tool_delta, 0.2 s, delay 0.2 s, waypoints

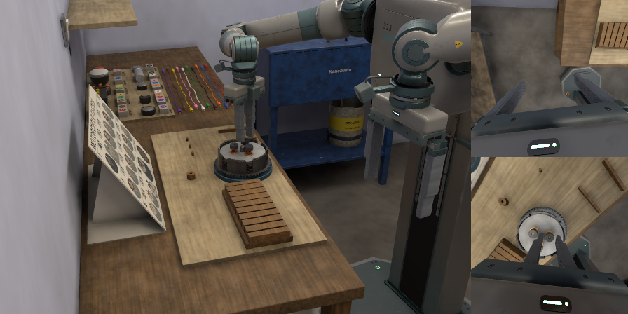R 16 637 1358, 0 100 0, 66 0 76, 32. L 276 472 766, 0 100 0, -41 0 91, 128. Base. Camera 1552, -1 46 89, 100 2 0

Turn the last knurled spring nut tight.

R508525422500500500500 L500500500500500500500 B500500500
